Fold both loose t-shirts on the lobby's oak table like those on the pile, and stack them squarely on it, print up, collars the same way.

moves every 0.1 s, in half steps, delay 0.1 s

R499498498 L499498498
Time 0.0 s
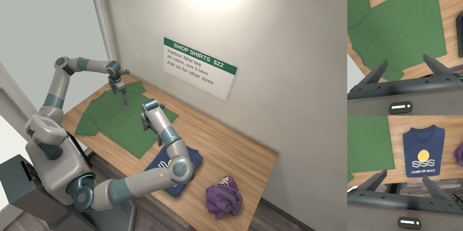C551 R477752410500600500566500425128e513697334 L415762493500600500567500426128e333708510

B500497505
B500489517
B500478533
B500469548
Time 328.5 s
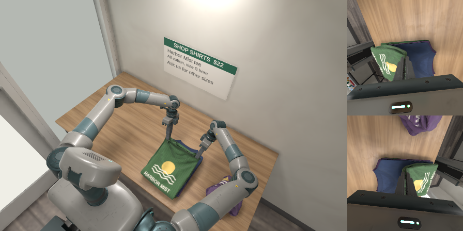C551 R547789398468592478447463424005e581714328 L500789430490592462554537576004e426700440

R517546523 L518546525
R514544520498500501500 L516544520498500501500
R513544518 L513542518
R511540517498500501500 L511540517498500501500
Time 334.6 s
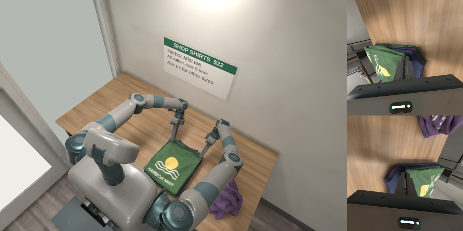C551 R555810410455579458456440434005e574729357 L508810441479579443544560567004e452721446

R499500498498500501500
L497500499500500500500
hold
hold
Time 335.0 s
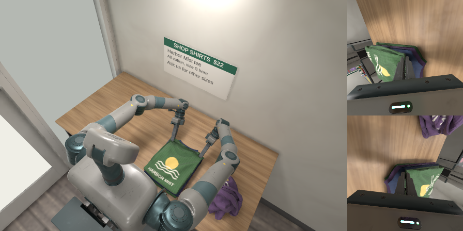C551 R555811410455578457456439434005e572729359 L508811441478578442543561566004e453722445

hold
hold
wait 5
R499498498502500499510 L499498498500500500510
R500498500502500499513 L500496500500500500514
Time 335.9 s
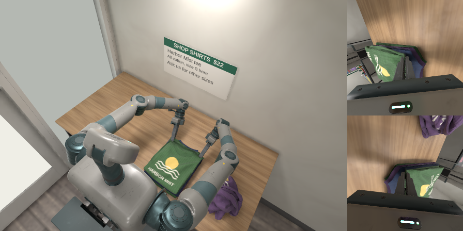C551 R555811410455578456457438435005e572729359 L508811441478578442543561566004e453722444

R503496503 L503496503
R505494507 L504494505
R506490511 L507492508
R509488512502500499504 L509488514502500499504
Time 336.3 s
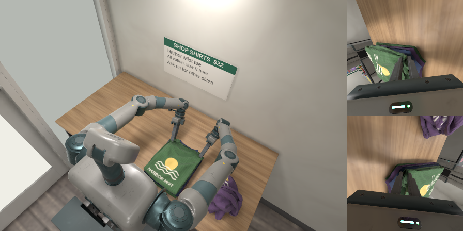C551 R556811411455578457456439434018e571729360 L509811442478578442543561566018e454722444

R513484517505500496500 L512484519505500496500
R516482520507500495500 L515482522507500495500
R517478523509500495500 L515480524509500495500
R517476522511500494504 L515476524511500494503
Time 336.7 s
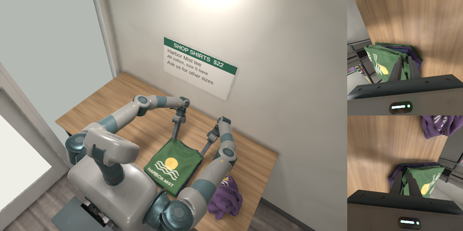C551 R558809414456579458456440433022e569727363 L511809445479579443544560567022e457721443

R518470519512500491500 L514468525512500493500
R519462516515500488500 L510460522515500490500
R518450514520500486500 L507452523520500486500
R519442512524500485503 L505442524523500483503
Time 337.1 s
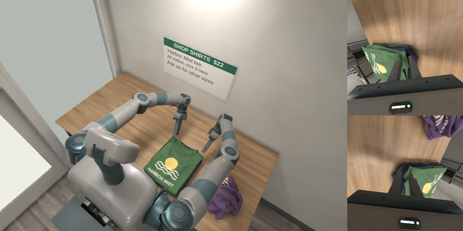C551 R562805418459584463453446430026e572724362 L513805450482583448546554570025e456717445

R516438509528502483500 L504440522525502482500
R515440507526502484500 L503440518525502482500
R512450504523502487500 L501450515522502485500
R508460503516500492500 L502460510517500487500
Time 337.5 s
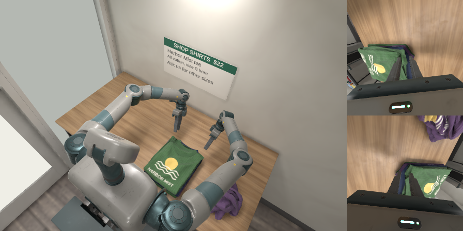C551 R565796420468591475449461423029e584717352 L514796454490591460551539576028e445707452

R504476500511500494500 L500476504
L499486503
R499494498
hold
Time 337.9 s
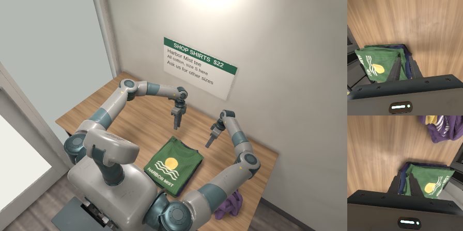C551 R566791421472594483447469421029e589714348 L515791455495594467553531579028e440701454

hold
R500496489500500500503
R504492482501500497500
R512488463
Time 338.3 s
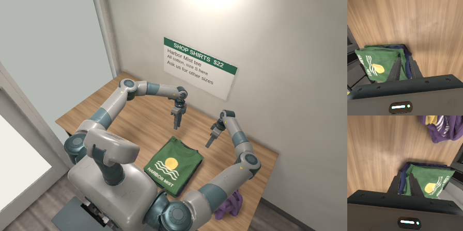C551 R566791421472594483447470421032e589713347 L515791455495594467553531579028e440701455

R519484448504500494500
R525478431505500492500
R530474416507500489500
R535468401507500489503
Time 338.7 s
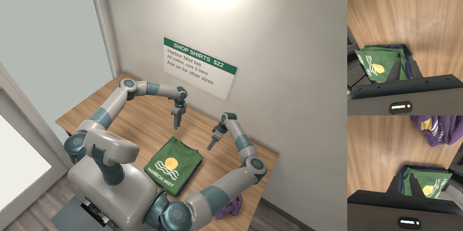C551 R568790415474595484446472420032e595712340 L515791455495594467553531579028e440701455

R540466391506500487500
R541464382508500486500
R543462377508500486500
R544462374508500486500
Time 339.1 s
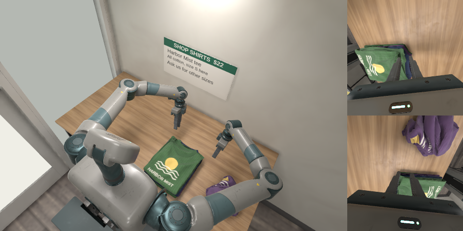C551 R575784398482598489444480419035e604708322 L515791455495594467553531579028e440701454

R544460374508500486500e534464370
R543462377508500486500
R540462380508500486503
R539466387508500486500
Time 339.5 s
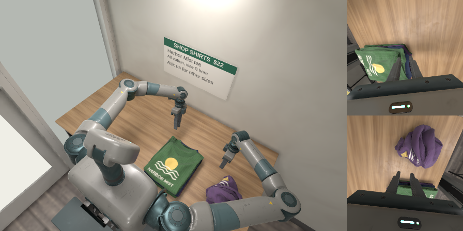C551 R583779378489599494443489419035e611702300 L515791455495594467553531579028e440701454

R536468397506500487504
R530472410507500489500
R525476424505500490505
R517482442
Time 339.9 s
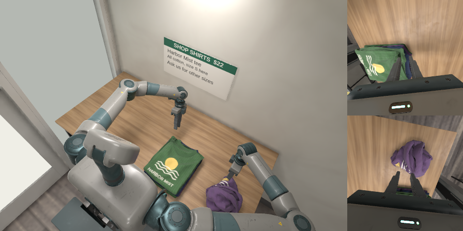C551 R589774361497600499443497418039e612699280 L515791455495594467553531579028e440701454

R511486462
R504490477499498498500
hold
hold
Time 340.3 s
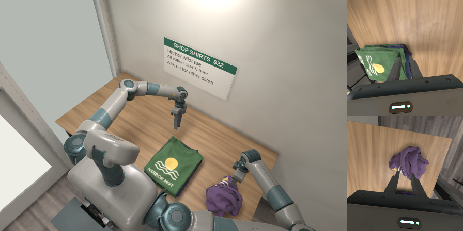C551 R592771353500600500443500418040e611697271 L515791455495594467553531579028e440702454

hold
R497498499
hold
L497498499
R496498500
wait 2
R501504502502502499500
R508510505502504499500
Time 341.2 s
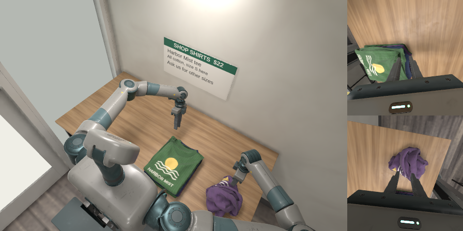C551 R592771353500600500443500418040e611697270 L515791455495594467553531579028e440702454

R519520512500508500500
R530528517500510500503
R541538523500514500500
R549546527499516498500
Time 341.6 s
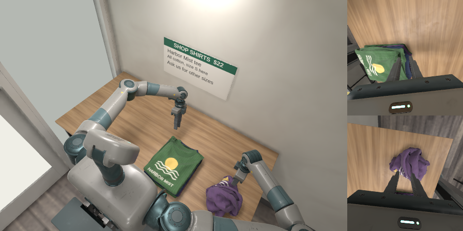C551 R595774354500600500440500420043e611698271 L515791455495594467553531579028e440702454

R554552529499518498500
R558554529501520497500
R558554529502520499500e501520536
R557554528502518499500e501516536
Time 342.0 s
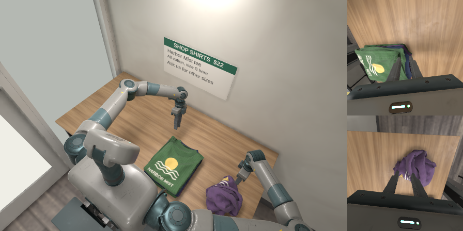C551 R603782359500600500433500426043e611702275 L515791455495594467553531579028e440702454

R553548527502516499500e500518540
R545542524501514497503
R534532517499512498500
R522522513
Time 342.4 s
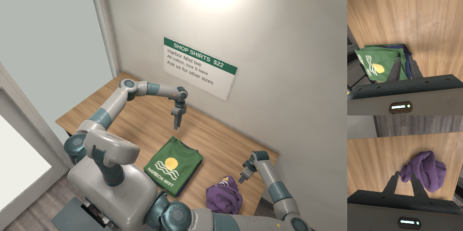C551 R613791364499600500426500432046e611704280 L515791455495594467553531579028e440702454

R512512508501506497500
hold
hold
R497498499500500500500
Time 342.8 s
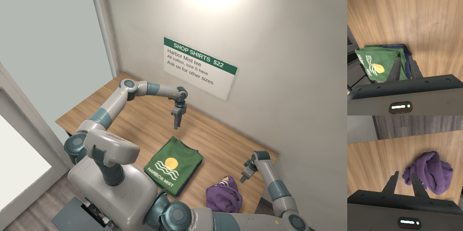C551 R616794365500600500424500435046e611706282 L515791455495594467553531579028e440702454

hold
hold
R499500503499498503500
R498506507496498506497
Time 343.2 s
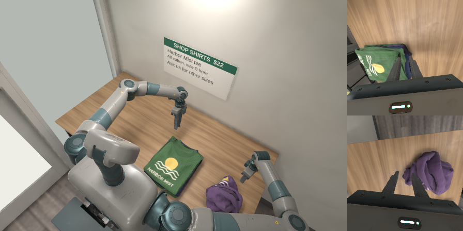C551 R616794365500600500424500435046e611706282 L515791455495594467553531579028e440702454

R500514513491496510500
R501522519486494514500
R503530525483490517500
R504534528480488520500
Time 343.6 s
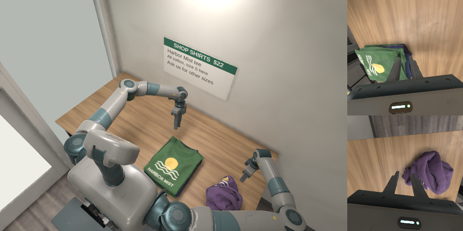C551 R617797368494600495425492434043e611707287 L515791455495594467553531579028e440702454

R504538528479488523500
R504538528479488523497
R504534526478490521500
R503530525481490518500
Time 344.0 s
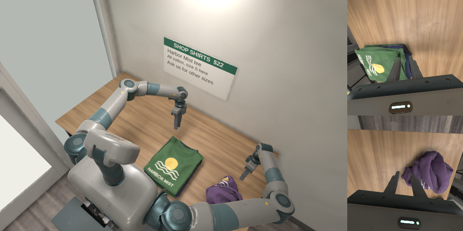C551 R618802372483597484431477431040e609712303 L515791455495594467553531579028e440701454

R501522521483492513500
R499516515488494509500
hold
hold
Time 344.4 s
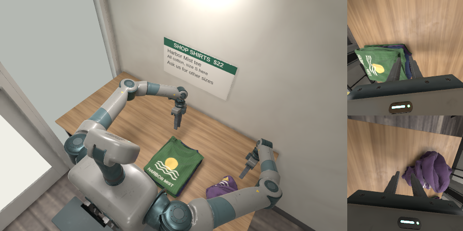C551 R619807376475593473437463431040e604716318 L515791455495594467553531579028e440701454

R497500499
hold
hold
hold
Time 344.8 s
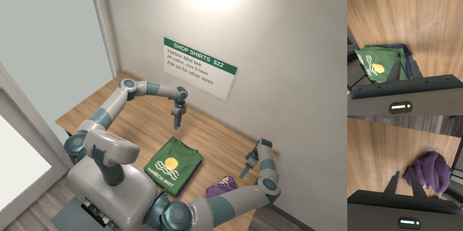C551 R619808376475593472438463431040e603717320 L515791455495594467553531579028e440701454

R493500494503500497500
R486504486505502496500
R477512474510506492500
R469518469513508489500
R468524467515508488500
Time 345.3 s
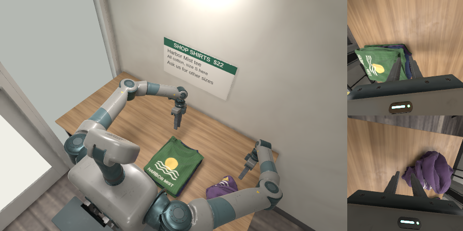C551 R617809374477594474437466431040e605717315 L515791455495594467553531579028e440701454

R470526471515506488500
R476530477511504489500
R484532485510502492500
R489538489508500493500
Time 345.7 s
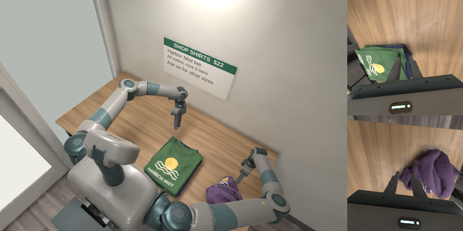C551 R613813370482597482432474431040e608717303 L515791455495594467553531579028e440701454

R493542492506500493500
R493542492504500494500
R493540494505500496500
R494534496
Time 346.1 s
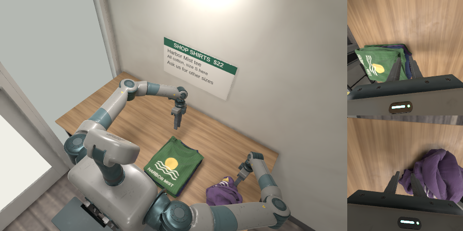C551 R612819368486598486431480430040e607720300 L515791455495594467553531579028e440702454

R494524496
hold
R495506498501500497493
R494502496
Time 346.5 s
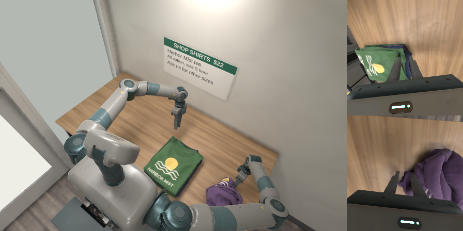C551 R612825368487598487431482430040e607722299 L515791455495594467553531579028e440701454

R491500493501500497488
R490498491500500500500
R489498489500500500493
R489498489
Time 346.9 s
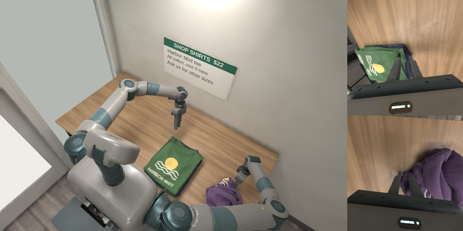C551 R611825367488599488431483430026e607722298 L515791455495594467553531579028e440702454

R490498491500500500490
R490498491500500500490
R491498493500500500495
R491500493
